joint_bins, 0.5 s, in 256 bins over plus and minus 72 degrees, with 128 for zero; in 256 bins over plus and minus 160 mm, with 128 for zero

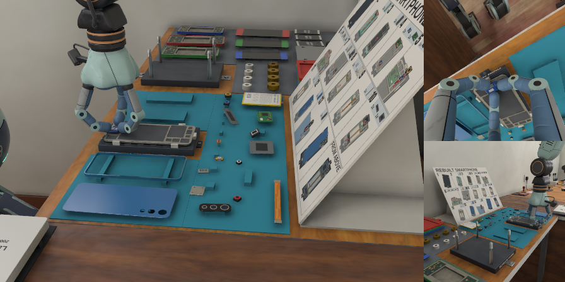R joints 7 10 136 3 23 -38, 303 -40 18, 0 0 -100, 87 49 0, 15, tips 0 -17 133, 13 7 132, -14 8 132. Torso joints 155. Base. Camera 559 -768 399, -11 87 -47, 99 12 0

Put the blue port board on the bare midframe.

128 128 128 128 128 128 35 128 124 129 131 130 129 125 130 129 128 128 128 128
